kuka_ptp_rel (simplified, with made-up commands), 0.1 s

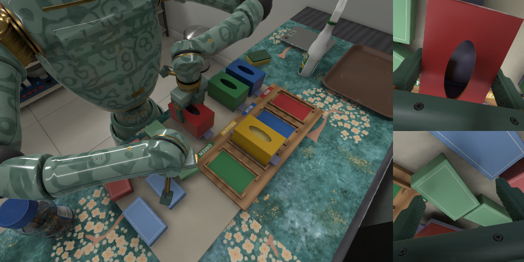R joints 89 29 -87 89 -115 103 62, 488 -100 86, -24 18 -95, -59 -81 0, 95. L joints 95 25 -94 119 116 -105 128, 387 61 104, -1 1 -100, -1 100 1, 82. Torso joints 265. Base. Camera 701 -209 609, -41 38 -83, 71 71 -2

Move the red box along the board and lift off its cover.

R: PTP_REL {A1 0.00, A2 0.02, A3 0.01, A4 0.06, A5 -0.01, A6 0.00, A7 0.04}
L: PTP_REL {A1 -0.86, A2 -0.29, A3 -0.37, A4 -0.37, A5 -1.20, A6 0.39, A7 -0.16}
L: GRIP(72.1)
